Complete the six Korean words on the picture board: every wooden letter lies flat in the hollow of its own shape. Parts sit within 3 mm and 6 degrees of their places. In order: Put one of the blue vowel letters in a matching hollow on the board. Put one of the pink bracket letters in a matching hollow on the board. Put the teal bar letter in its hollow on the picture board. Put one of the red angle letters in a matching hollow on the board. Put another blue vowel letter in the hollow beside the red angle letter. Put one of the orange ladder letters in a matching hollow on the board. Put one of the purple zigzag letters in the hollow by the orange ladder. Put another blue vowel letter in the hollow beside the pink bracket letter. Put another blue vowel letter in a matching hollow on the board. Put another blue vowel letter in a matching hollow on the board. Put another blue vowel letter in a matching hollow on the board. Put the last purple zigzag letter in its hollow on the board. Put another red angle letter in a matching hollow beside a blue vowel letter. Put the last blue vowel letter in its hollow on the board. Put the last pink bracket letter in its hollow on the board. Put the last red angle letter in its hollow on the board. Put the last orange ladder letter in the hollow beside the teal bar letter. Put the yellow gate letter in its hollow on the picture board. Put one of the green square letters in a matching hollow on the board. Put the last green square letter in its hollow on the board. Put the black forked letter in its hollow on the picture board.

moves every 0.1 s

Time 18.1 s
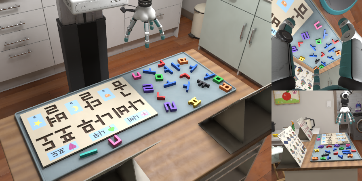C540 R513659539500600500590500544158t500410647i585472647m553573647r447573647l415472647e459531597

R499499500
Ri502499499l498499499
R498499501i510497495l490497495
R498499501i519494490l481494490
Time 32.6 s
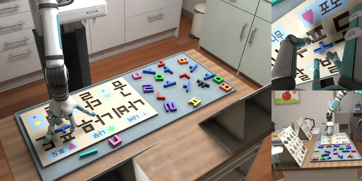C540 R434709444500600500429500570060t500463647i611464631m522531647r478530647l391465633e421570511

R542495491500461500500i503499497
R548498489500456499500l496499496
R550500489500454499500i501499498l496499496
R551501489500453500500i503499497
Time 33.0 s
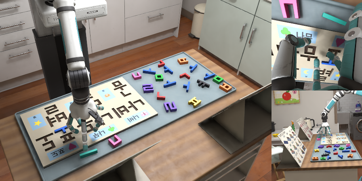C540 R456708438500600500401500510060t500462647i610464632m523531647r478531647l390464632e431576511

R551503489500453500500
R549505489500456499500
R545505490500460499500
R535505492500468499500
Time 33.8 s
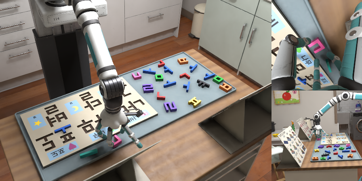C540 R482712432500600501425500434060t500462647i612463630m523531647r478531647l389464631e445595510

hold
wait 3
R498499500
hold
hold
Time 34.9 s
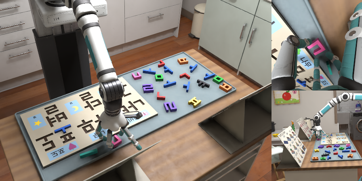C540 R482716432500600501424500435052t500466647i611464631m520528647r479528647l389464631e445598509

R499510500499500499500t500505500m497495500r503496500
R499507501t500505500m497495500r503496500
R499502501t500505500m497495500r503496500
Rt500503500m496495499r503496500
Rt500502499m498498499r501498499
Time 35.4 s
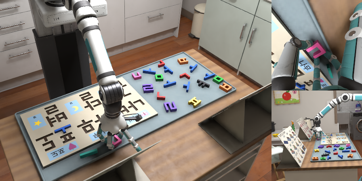C540 R482718432501600500424500435043t500471647i611464631m517523648r483524647l389464631e445600509

Ri500500499l500501500
Ri499500501m500498499l501500501
R499496501t500503499l501500501
R498492501m500497499
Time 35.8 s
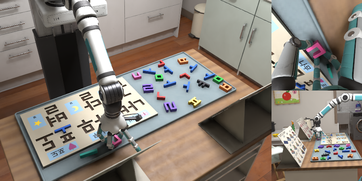C540 R482718432501600500424500435043t500470647i609465633m516524647r483524646l391464633e445599509

R498486500500499500500i500501500r500499500
R495482500500497500500
R486481499500492500500
R476481497500485500500i498500501l501500500
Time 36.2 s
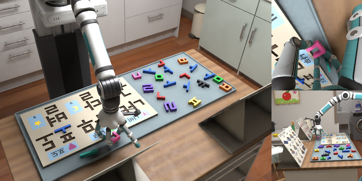C540 R479712431500600500428500430043t500470647i609465633m517523647r483524647l391464633e443593510

R462485496500477500500i497500502
R451490495500470500500
R444495494500465500500r499498500l502501502
R442498493500463500500
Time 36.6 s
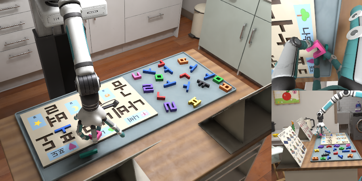C540 R460707429501600500464500407043t500470647i606465635m517523647r483524647l392465633e433584508

R441500493500463501500
R441500493500463501500
R442502493500463500500
R445505494500465500500
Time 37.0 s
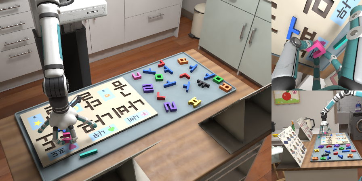C540 R434708426501600500520500402043t500470647i606465635m517523647r482524647l394466635e420582506

R454508495500471501500
R465509496500477501500
R479509499500486501500
R490508500500493500500
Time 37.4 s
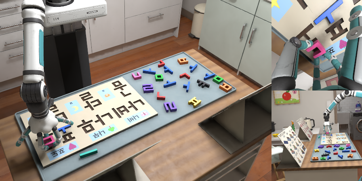C540 R418712425500600500551500414043t500470647i606465635m517523647r482524647l394466635e413585504

R496505500
R499503501
hold
hold
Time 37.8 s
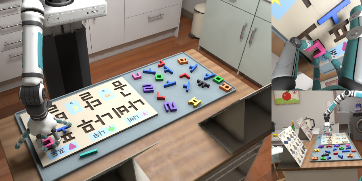C540 R417714424500600501554500416043t500470647i606465635m517523647r482524647l394466635e412587503

hold
hold
hold
R501499501
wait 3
R499500501
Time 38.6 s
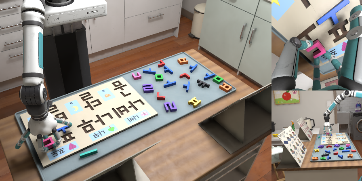C540 R417714424500600500554500416043t500470647i606465635m517523647r482524647l394466635e412587503

R499501500500501500500
R499502500
R500504501
R500504501
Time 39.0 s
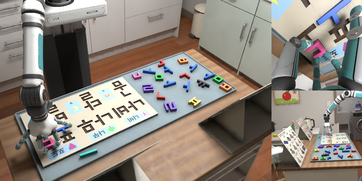C540 R417716424500600501553500415043t500470647i606465635m517523647r482524647l394466635e412588503

R500503501
hold
hold
R500501501t500502499m500498499r500499499
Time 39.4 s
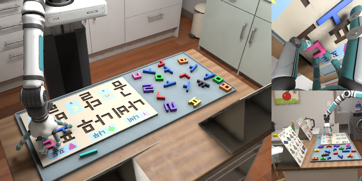C540 R417717424500600500553500415043t500470647i606465635m517523647r482524647l394466635e412589503

Rt500501500m500499500r500499500
Rt500499500m500501500r500501500
hold
Rm501502500r499502500
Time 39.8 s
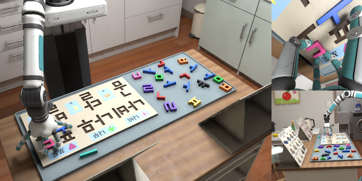C540 R417717424500600500553500415044t500469647i606465635m517523646r482524646l394466635e412589503

R499500501t500499500
R499498501t500497500m503504501r497504501
R500495501m503504501r497504501
R500489501t500499500i501500499l499500499
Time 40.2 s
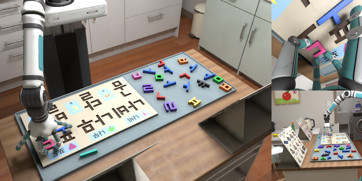C540 R417716424500600501553500415050t500466647i606465635m519526647r480527647l394466635e412589503

R500485501i504499497r500501500l496499497
R500486501i505498496r501499500l495498495
R500489501i505498496l495498496
hold
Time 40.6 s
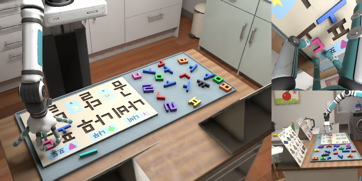C540 R417711424500600500553500415051t500466647i610464631m520527647r480527647l391464632e412585504

R499497501l496499496
Ri501500499
hold
R500499501t500503500m498497500r501498500l497499497
R503499501t500507500m496495500r504495500
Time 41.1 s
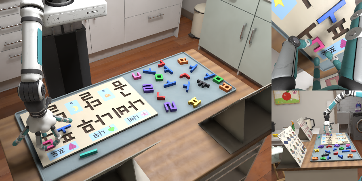C540 R417710424500600501553500415050t500467647i611464631m519527647r481526647l390464632e412584504

R507498500500501500500t500507499m494492499r505493499
R518497498500502500500t500507499m496495499r504495499
R531497495500503500500t500506500m497495500r503496500
R545498492500504500500t500503500m499499500r501499500
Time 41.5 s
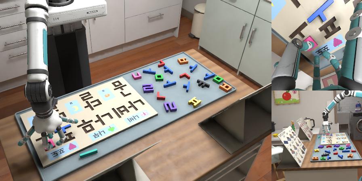C540 R425710423500600501551500414033t500476647i611464631m514520647r485520646l390464632e416586504

R555499491499505500500t500502499i500500499m498498499r501498499l499500499
R558502491499505500500t500502500i502500498m499498500r501499500l498499498
R554504491499505500500t500502500i502499498m499499500
R542505493500504500500t500502500i502499498m499499500r501499500l499500499
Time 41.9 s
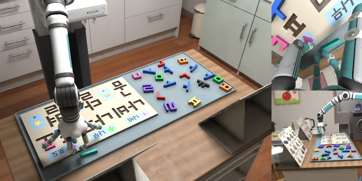C540 R449711418500600500544500410028t500479647i610465632m513518647r486519646l390464632e428596504

R528505496500503500500t500499500i504499496m500499500r501499500l497499497
R514503498499502499500t500499500
R506501500
hold
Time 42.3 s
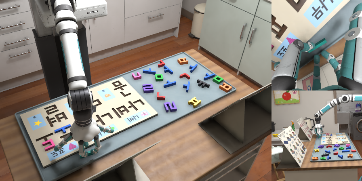C540 R458712416500600500541500409027t500478646i610464632m513517647r487518646l389464631e432603504

Ri502499497l497499497
hold
Ri502499498
Ri502499498
hold
R498499501i504499496
hold
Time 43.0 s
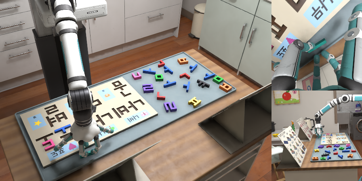C540 R458713416500600500541500409027t500478646i609465632m513517647r487518646l389464630e432603504

hold
hold
R499505501t500503500m498497500r502498500l499500499
R499511500t500505500m497496500r503496500
R499513500m497496500
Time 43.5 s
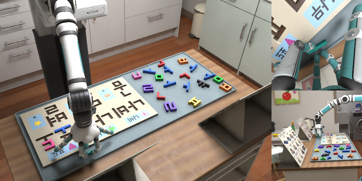C540 R457715416500600500541500409023t500481647i609465632m511515647r489516647l389464631e432605503

R499511501500501500500t500505500m497496500r503496500l498499498
R499507501t500505500m497496500r503496500
R500502501500500500500t500505500m496496500r503496500
Rt500505500m496495500r503496500
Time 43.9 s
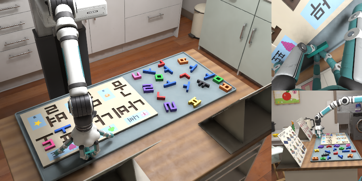C540 R457719416500600500540500409012t500487647i609465632m508511647r492512647l389464631e432609503

Rt500500499m499499499r503496500
R499499501t500502499i503499497m498497498r501498499
R499499501t500503498i502499498r501498498l501500500
R499496501t500504498i501500499l502501501
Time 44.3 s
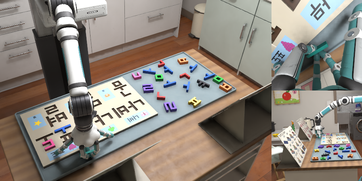C540 R458719416500600500541500409010t500487647i609465633m507510647r493510647l389464631e432609503

R499492501i500500499
R499486502l499500499
R500482504500502500500
R504480511500508500500
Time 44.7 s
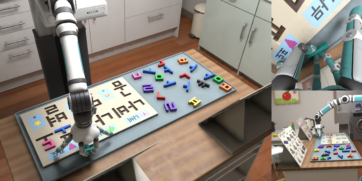C540 R458714417500600500539500408009t500487647i606466636m507510647r492511647l394466635e432603504

R508481520500514500500t500503499i503499497m499497499l497499498
R512484531500523500500
R516490542500531500500
R519495549500536500500
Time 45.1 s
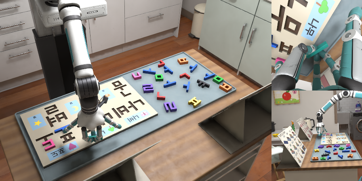C540 R463708429500600500507500400010t500487647i605466637m507510648r492511647l392465633e435586508

R521498553500538500500
R522499554501539500500
R521500554501539499500m499497498l501500501
R520502552500538499500
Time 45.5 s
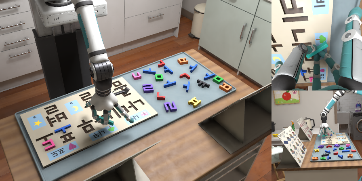C540 R473708452500600500451500413009t500487647i604466637m507510647r492511647l391465633e442572517

R518505549500535500500
R515507539501528500500l500500499
R511509529501520500500
R506509517501512499500
